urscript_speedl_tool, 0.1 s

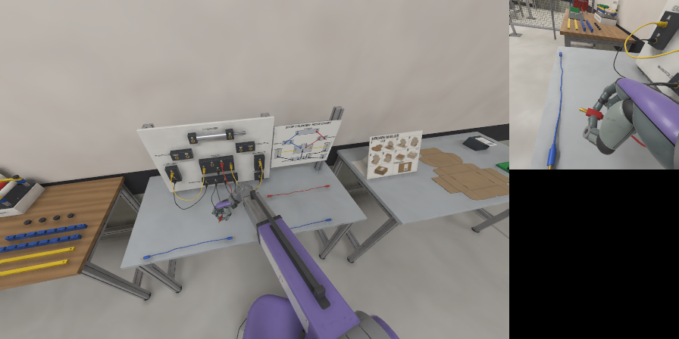R -181 834 466, -11 89 -44, -95 3 30, 0, tips 18 35 104, 19 59 104, 7 32 71, -8 29 65, -17 31 57. Base. Camera 920, 0 70 72, 100 0 0

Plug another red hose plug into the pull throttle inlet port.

speedl(in_tool([-0.032, -0.009, -0.089, -0.24, 0.00, 0.64]), a=5)
rq_move(255)
set_thumb([0.006, 0.014, -0.005])
set_index([0.004, -0.019, -0.014])
set_middle([0.000, -0.007, -0.012])
set_ring([0.000, 0.000, 0.000])
set_little([0.000, 0.000, 0.000])
set_base([0.000, 0.000, 0.00])
